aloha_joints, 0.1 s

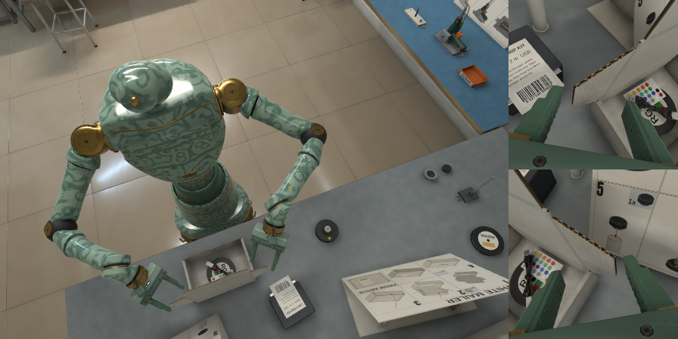R joints 60 43 -50 103 80 -69 -156, 598 -147 165, 54 49 -68, 68 -74 0, 63. L joints 75 50 -71 105 81 -56 -152, 595 157 167, 54 -48 -69, -66 -75 0, 64. Torso joints 301. Base. Camera 785 121 1206, -45 11 -89, 33 94 -6
[1.307, 0.877, -1.241, 1.825, 1.416, -0.986, -2.650, 0.58, 1.046, 0.750, -0.880, 1.804, 1.400, -1.207, -2.719, 0.57, 0.301, 0.000, 0.000, 0.000]

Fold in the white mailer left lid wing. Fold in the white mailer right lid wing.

[1.307, 0.794, -1.250, 1.740, 1.384, -0.977, -2.658, 0.58, 1.061, 0.669, -0.901, 1.711, 1.363, -1.192, -2.752, 0.57, 0.301, 0.000, 0.000, 0.000]
